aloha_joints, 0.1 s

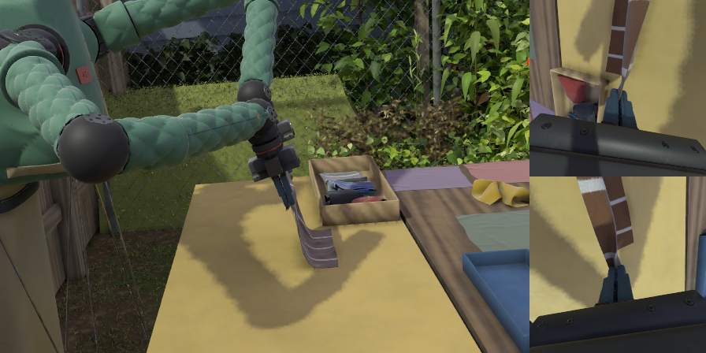R joints 68 61 -83 125 58 -78 -23, 666 -269 172, 28 0 -96, 96 -1 28, 3. L joints 109 17 -128 118 68 -58 17, 661 -41 187, 34 0 -94, -94 2 -34, 2. Torso joints 785. Base. Camera 709 -1861 679, -6 96 -27, 100 4 -8
[1.898, 0.289, -2.226, 2.063, 1.191, -1.009, 0.304, 0.02, 1.182, 1.064, -1.453, 2.179, 1.016, -1.369, -0.403, 0.02, 0.785, 0.000, 0.000, 0.000]

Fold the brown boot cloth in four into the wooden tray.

[1.863, 0.275, -2.242, 2.109, 1.079, -1.042, 0.412, 0.00, 1.142, 1.081, -1.470, 2.219, 0.948, -1.351, -0.365, 0.01, 0.785, 0.000, 0.000, 0.000]
